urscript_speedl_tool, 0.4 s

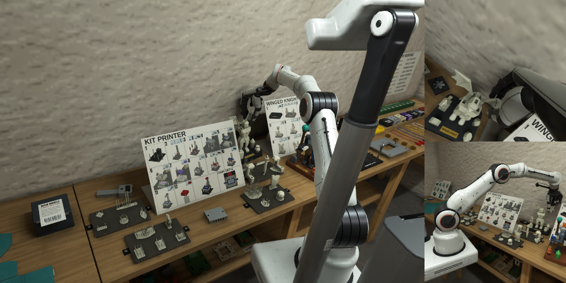R 231 656 1388, 1 100 2, -60 -1 80, 24, tips 21 44 176, 34 90 178, 9 89 177, -14 58 88, -31 56 80. Base. Camera 853, 3 51 86, 100 -6 0

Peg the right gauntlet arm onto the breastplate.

speedl(in_tool([-0.001, 0.000, -0.068, 0.00, 0.00, 0.00]), a=5)
rq_move(208)
set_thumb([0.000, 0.000, 0.000])
set_index([0.000, 0.000, 0.000])
set_middle([0.000, 0.000, 0.000])
set_ring([0.000, 0.000, 0.006])
set_little([0.001, 0.000, 0.004])
set_base([0.000, 0.000, 0.000])
